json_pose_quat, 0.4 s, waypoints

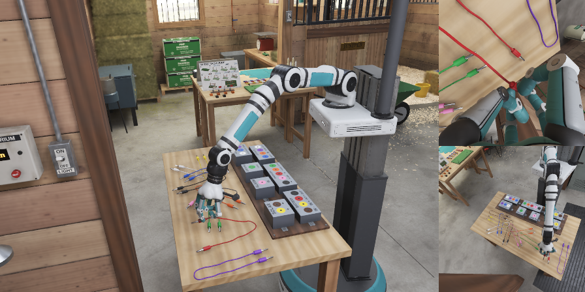R 701 426 103, 27 23 -93, 93 18 32, 25, tips 0 28 100, 26 -8 108, 12 12 147, -12 12 147, -26 -9 108. Base. Camera 636 1470 891, 0 -91 -42, -100 3 -5
{"arm": {"position": [0.701, 0.426, 0.103], "rotation": [0.035, 0.616, 0.766, 0.180], "gripper": 0.025, "thumb": [0.000, 0.028, 0.100], "index": [0.026, -0.008, 0.108], "middle": [0.012, 0.012, 0.147], "ring": [-0.012, 0.012, 0.147], "little": [-0.026, -0.009, 0.108]}, "base": [0.000, 0.000, 0.000]}

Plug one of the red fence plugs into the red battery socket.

{"arm": {"position": [0.660, 0.409, 0.146], "rotation": [-0.054, 0.686, 0.710, 0.149], "gripper": 0.011, "thumb": [0.000, 0.028, 0.099], "index": [0.026, -0.009, 0.108], "middle": [0.000, 0.010, 0.143], "ring": [0.000, 0.010, 0.143], "little": [-0.026, -0.008, 0.109]}}
